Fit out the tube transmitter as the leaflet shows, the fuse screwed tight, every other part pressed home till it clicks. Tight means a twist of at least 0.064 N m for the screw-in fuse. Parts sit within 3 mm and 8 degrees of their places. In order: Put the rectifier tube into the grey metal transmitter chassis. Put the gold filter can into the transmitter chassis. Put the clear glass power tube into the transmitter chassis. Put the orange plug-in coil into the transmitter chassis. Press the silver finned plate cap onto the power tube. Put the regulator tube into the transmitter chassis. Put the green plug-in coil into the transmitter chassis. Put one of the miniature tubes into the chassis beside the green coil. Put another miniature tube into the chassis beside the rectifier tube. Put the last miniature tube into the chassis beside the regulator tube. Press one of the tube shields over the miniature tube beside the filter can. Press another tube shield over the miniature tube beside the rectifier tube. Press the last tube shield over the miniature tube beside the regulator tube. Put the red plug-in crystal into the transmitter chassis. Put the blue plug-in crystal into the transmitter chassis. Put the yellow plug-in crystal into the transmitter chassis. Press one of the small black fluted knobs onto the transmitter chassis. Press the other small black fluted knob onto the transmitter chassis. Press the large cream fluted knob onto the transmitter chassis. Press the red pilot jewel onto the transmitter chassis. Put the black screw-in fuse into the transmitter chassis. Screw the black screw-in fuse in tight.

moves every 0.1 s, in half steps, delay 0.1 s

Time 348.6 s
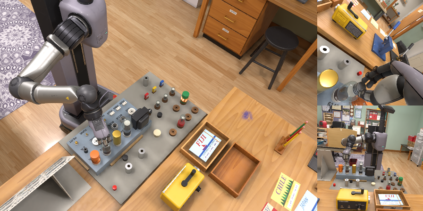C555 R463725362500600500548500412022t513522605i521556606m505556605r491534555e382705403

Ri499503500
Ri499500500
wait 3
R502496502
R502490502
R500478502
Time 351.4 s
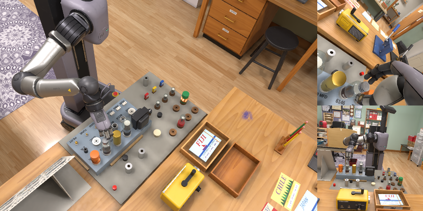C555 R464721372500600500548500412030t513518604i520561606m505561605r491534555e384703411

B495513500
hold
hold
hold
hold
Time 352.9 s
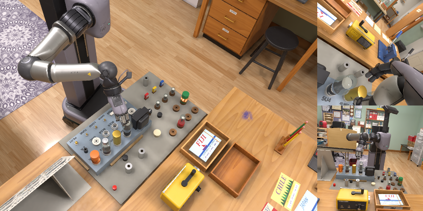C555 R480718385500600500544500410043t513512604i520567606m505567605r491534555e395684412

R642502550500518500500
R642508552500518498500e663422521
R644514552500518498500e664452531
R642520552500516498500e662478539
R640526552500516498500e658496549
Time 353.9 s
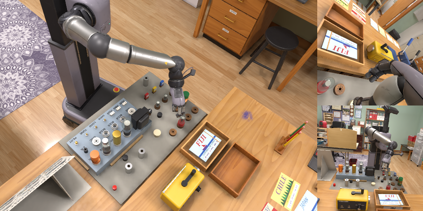C555 R538728404499600500520501402043t513512604i520567606m505567605r491534555e459664426

R535570512
R512544505
hold
R500506502
hold
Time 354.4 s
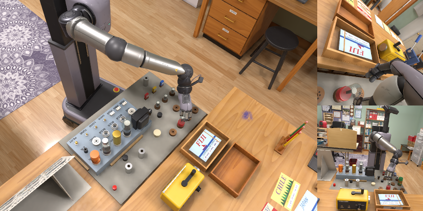C555 R547741407500600501516501401043t513512604i520567606m505567605r491534555e470674432

hold
hold
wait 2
R496496502
hold
hold
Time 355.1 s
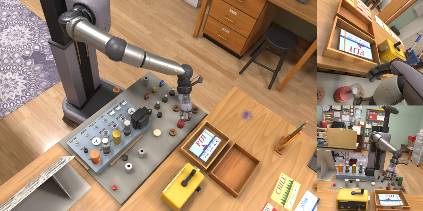C555 R546741407500600501516501401043t513512604i520567606m505567605r491534555e470674432

hold
hold
R500512504t500501500i500499500m500499500
R500528504t500504500i500496500m500496500
R502542504t500507500m500497500
R502546504t500503500m500497500
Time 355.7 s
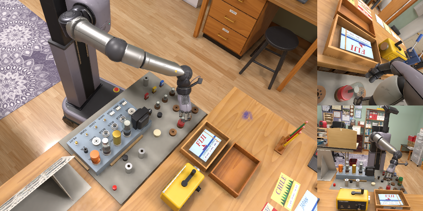C555 R546744407500600501516501401039t513514604i520565606m505565605r491534555e470674432

R500536504t500504500i500494500m500495500
R498522502t500504500i500494500m500495500
R498510502i500494500m500495500
Rt500504500i500494500m500495500
Rt500504500i500494500m500495500
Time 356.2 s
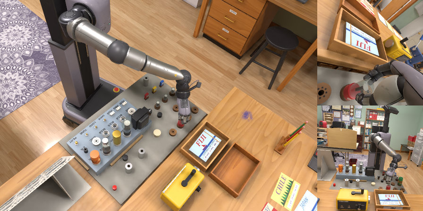C555 R547750407500600501516501401026t513519604i520557606m505558605r491534555e471678433

Rt500499500i500499499m500495500
Rt500509498i499494498m500496498
Rt501520494i498490496m500493496r500500498
R500492502t502522494
R500484502t502519494r500500498
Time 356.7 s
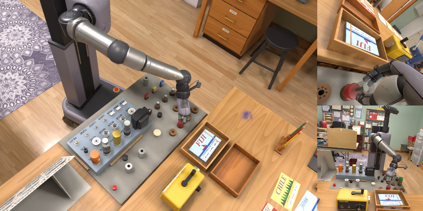C555 R547750407500600501516501401022t513521604i520554605m505555605r491534554e471678433

R498468502i499490498m499492498r500500498e494488494
R498456502r500500498e492484492
R498454502t502518495i498489497r500500498
R498460502
R500472502m500491496r500500498
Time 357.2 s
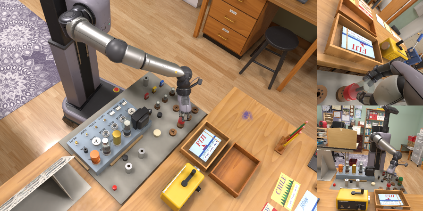C555 R547744407500600501516500401021t513522604i520555606m505556605r491534551e470676432

hold
hold
Ri499490497m500492497r500501498
hold
hold
R496472502
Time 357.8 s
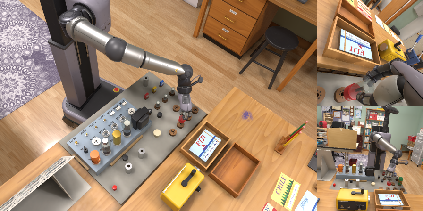C555 R547741407500600501516501401021t513521604i520554606m505555605r491535548e470674432

R494444502r500501499
R482404505
R464380508e453434480
R436374509
R408382510t502520494i498489497
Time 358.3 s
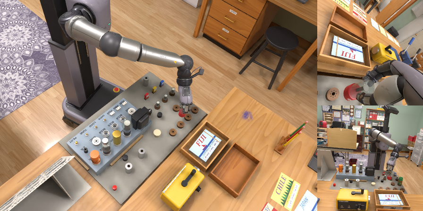C555 R543726407500600500516500401021t513521604i520554606m505555605r491536547e466666431

R380406513t503523493i498488496m500490496
R361434516500502498500t503525491i498487495m500489495e368452448
R349462519t503526490i498486495e357478446
R343486519e354502448
R345512519502500500500
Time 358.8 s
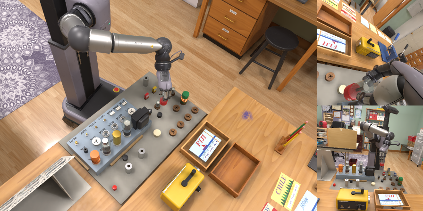C555 R514710410502600500515500401021t513522604i521554605m505555605r491536547e435654419

R351536519
R371568518
R397592517
R433602513
R464594510e481548485
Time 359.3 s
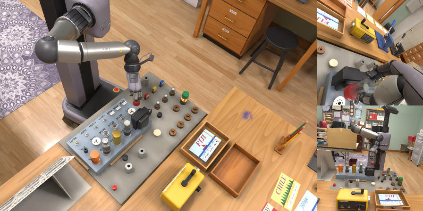C555 R489721413503600500516500401021t513522604i521554605m505556605r491536547e415662413

R484568505500500500500e500530492
R494542502e500520494
R498520502e500508498
hold
hold
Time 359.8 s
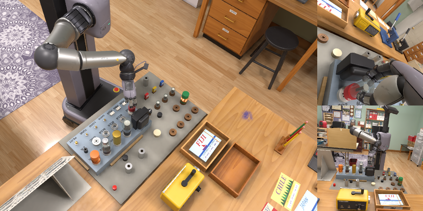C555 R486733413503600501516500401021t513522604i521554605m505556605r491536547e413669411

hold
hold
hold
R502498502
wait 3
R502502502500500502500
R502504502t504525491i497486495m500488495
R502506502
R500508502
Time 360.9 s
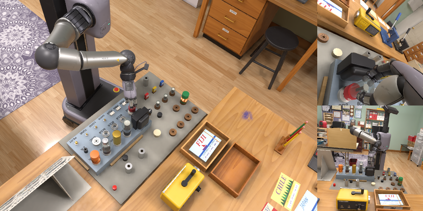C555 R487734413502600501516500401021t513522604i521554605m505555605r491536547e414668411

R500510502
R500510502
R500508502
hold
hold
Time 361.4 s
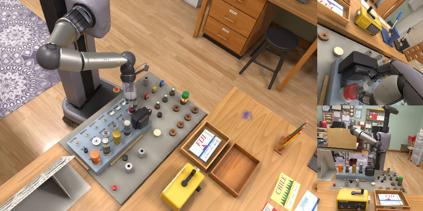C555 R487736413502600501516500401021t514521604i521554605m506555605r491536547e415668411

hold
R500504502
R500508502
R500516502
R500520502
R500520502
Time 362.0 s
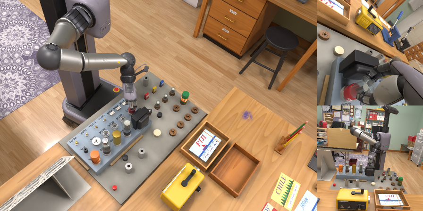C555 R487738413502600501516501401021t514521604i521554605m506555605r491536547e415669411

R500524502
R500526500500500502500
Rt502525491
hold
R500522502
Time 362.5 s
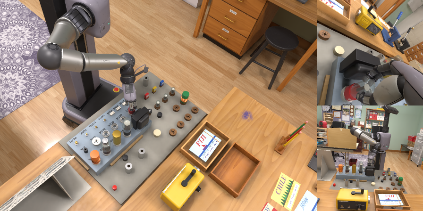C555 R487739413503600499516499401021t513521604i521554605m506555604r491536547e416669411

hold
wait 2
R500506502
R500494502
R500488502
R500486502
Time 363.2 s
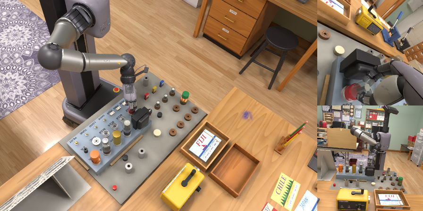C555 R487739413502600500516500401021t513521604i521554605m506555604r491536547e416669411

hold
hold
hold
R500496502t501520494i498490497m499491497
R500502502t500507499i499497499m500497499
Rt500499500i500501500m500501500
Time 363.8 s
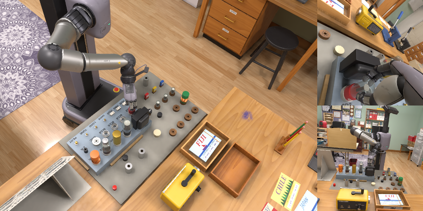C555 R487738413501600500516500401021t513521604i521554605m505555605r491536547e416668411

Rt500498500i500502500m500502500
R500500502t500497500i500503500m500503500
R500494502t500497500i500504500m500504500
R500476502t500495500i500508500m500507500r500499504
R500460504t500498500i499505500m500504500r500498505
R508454506t500492500i499510500m500509500r500498506
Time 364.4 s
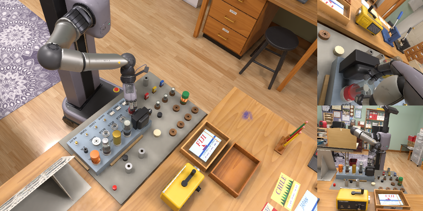C555 R487737413501600500516500401032t513516605i521560605m506561605r491536548e415668411

R521456511r500499504
R551466524500502500500t500495500i500506500r500500503
R582476536e597456520
R610486549500504502500e629458530
R625494559500504502500
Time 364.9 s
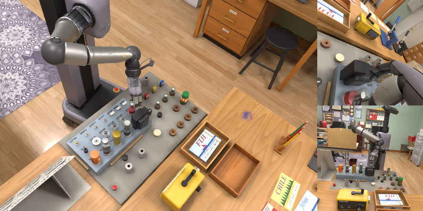C555 R493729416501600500515500401048t513509605i520569605m506570605r491534555e422662413

R631500562500504500500r500500501
R633502564500504500500
R633506564500506500500
R633512564e625524575
R631520564500504498500e620540579
